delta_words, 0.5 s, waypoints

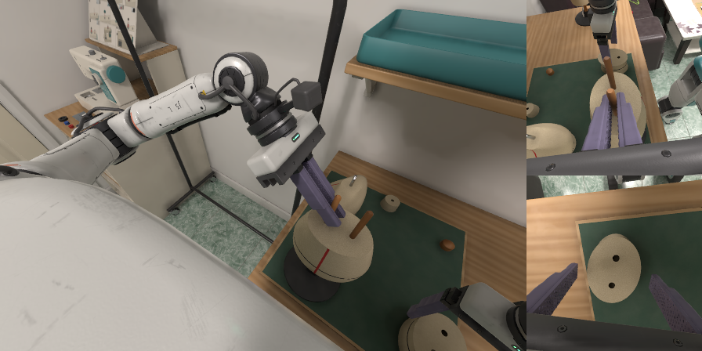R 344 493 20, 0 100 1, -64 0 77, 112. L 119 309 180, 58 71 -41, -58 0 -81, 9. Base. Camera 587, 0 75 66, 100 0 0

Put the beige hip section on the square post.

R right 0 L down 4 tipaway 0 close 9
